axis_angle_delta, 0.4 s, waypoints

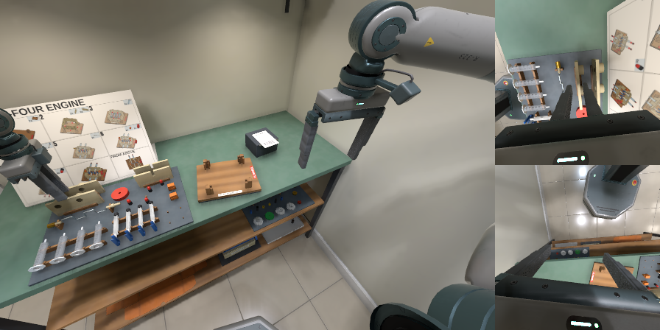R 431 -295 273, 0 0 -100, 0 100 0, 128. L 634 475 103, -1 0 -100, 97 25 -1, 26. Base. Head -13 43. Camera 135 -18 577, 71 -17 -68, -23 -97 0

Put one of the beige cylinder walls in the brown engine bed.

right position: 0.0 0.0 0.0; rotation: 0.88 0.48 0.02 0.1
left position: 0.2 0.9 -1.2; rotation: 0.14 -0.04 -0.99 2.3
base: 0.0 0.0 0.0
